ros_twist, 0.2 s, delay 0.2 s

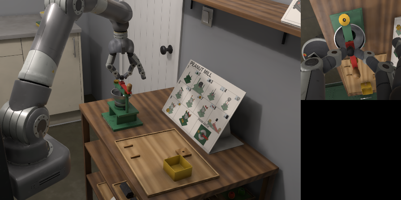R 655 217 244, 3 -1 -100, 82 -58 3, 12, tips 0 -20 175, 30 95 176, 0 16 178, -30 94 176. Camera -350 -863 855, 67 60 -45, 68 -73 4

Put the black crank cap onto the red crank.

twist: {linear: {x: 0.001, y: 0.001, z: -0.016}, angular: {x: 0.00, y: 0.00, z: 0.00}}
gripper: {position: 0.000}
thumb: {thumb_x: 0.000, thumb_y: 0.000, thumb_z: 0.000}
index: {index_x: 0.000, index_y: 0.000, index_z: 0.000}
middle: {middle_x: 0.000, middle_y: 0.000, middle_z: 0.000}
ring: {ring_x: 0.000, ring_y: 0.000, ring_z: 0.000}
